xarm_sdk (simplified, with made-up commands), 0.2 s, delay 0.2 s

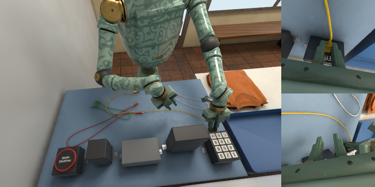R 476 -113 118, 21 50 -84, -1 86 51, 26. L 655 31 46, 43 -14 -89, 34 94 1, 16. Base. Camera 732 -401 709, -54 24 -80, 43 90 -2
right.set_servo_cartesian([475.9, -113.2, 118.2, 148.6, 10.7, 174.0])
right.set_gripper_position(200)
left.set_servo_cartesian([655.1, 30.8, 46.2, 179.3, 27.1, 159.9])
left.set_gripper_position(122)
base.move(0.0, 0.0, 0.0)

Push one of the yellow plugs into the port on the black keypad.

right.set_servo_cartesian([474.2, -122.1, 119.0, 148.6, 12.2, 175.5])
right.set_gripper_position(231)
left.set_servo_cartesian([657.7, 28.7, 43.5, 179.4, 27.9, 160.0])
left.set_gripper_position(215)
base.move(-0.2, 0.0, 0.0)
